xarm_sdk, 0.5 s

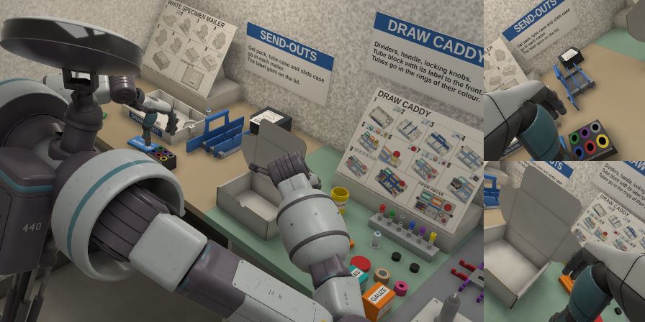R 631 -181 995, 7 2 -100, 98 16 7, 81, tips 21 7 153, 30 108 155, 6 109 154. L 625 413 955, 5 0 -100, -100 -3 -5, 79, tips 21 -8 153, 30 -107 154, 5 -107 154. Base. Camera -387 -864 1963, 62 55 -56, 70 -72 7
right.set_servo_cartesian([630.8, -181.3, 994.7, 175.9, -0.3, 99.2])
right.set_gripper_position(580)
right.move_thumb(21.2, 7.1, 153.4)
right.move_index(30.2, 108.4, 154.8)
right.move_middle(6.4, 108.9, 154.3)
left.set_servo_cartesian([624.6, 412.9, 955.4, -177.4, -0.1, -88.5])
left.set_gripper_position(562)
left.move_thumb(21.1, -8.0, 153.3)
left.move_index(30.1, -106.7, 154.4)
left.move_middle(5.4, -107.5, 154.0)
base.move(0.0, 0.0, 0.0)

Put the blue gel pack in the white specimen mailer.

right.set_servo_cartesian([630.7, -181.1, 994.6, 175.9, -0.2, 99.1])
right.set_gripper_position(581)
right.move_thumb(21.3, 6.9, 153.4)
right.move_index(30.5, 107.6, 154.6)
right.move_middle(6.4, 109.0, 154.3)
left.set_servo_cartesian([620.5, 514.9, 931.2, -177.9, 0.3, -81.0])
left.set_gripper_position(556)
left.move_thumb(21.1, -9.0, 153.3)
left.move_index(30.1, -107.0, 154.4)
left.move_middle(5.4, -107.3, 154.0)
base.move(0.1, 0.0, 0.0)
